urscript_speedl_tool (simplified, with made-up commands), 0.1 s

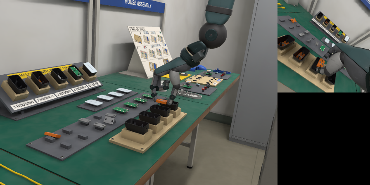R 92 232 757, -4 100 -8, -88 0 48, 17, tips 15 24 124, 15 69 126, 7 44 65. Base. Camera 310, 2 28 96, 100 -8 0

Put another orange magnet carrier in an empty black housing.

speedl(in_tool([0.000, 0.000, 0.000, 0.00, 0.00, 0.00]), a=5)
rq_move(248)
set_thumb([0.000, 0.000, 0.000])
set_index([0.000, 0.000, 0.000])
set_middle([0.000, 0.000, 0.000])
set_base([0.006, 0.000, 0.00])
